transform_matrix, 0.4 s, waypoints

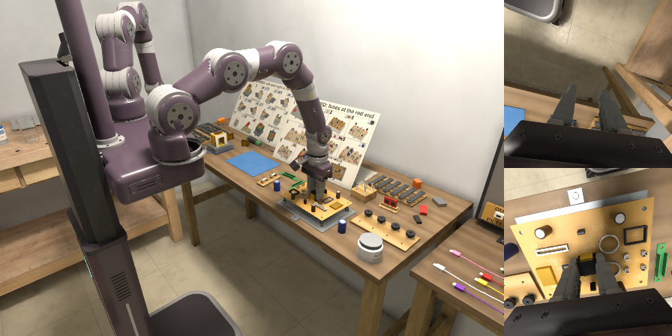R 501 -242 60, 0 1 -100, 1 100 1, 27. L 263 426 143, 6 7 -100, -16 99 6, 37. Base. Camera -228 -893 678, 52 72 -47, 80 -60 -5
right matrix: -1.000 0.008 0.002 0.501 0.008 1.000 0.005 -0.242 -0.002 0.005 -1.000 0.060; gripper: 0.027
left matrix: -0.986 -0.157 0.059 0.263 -0.153 0.986 0.073 0.426 -0.069 0.063 -0.996 0.143; gripper: 0.037
base: 0.000 0.000 0.000

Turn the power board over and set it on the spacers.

right matrix: -1.000 0.008 0.003 0.501 0.008 1.000 0.005 -0.242 -0.003 0.005 -1.000 0.061; gripper: 0.000
left matrix: -0.957 -0.290 -0.002 0.243 -0.290 0.957 0.000 0.417 0.002 0.000 -1.000 0.161
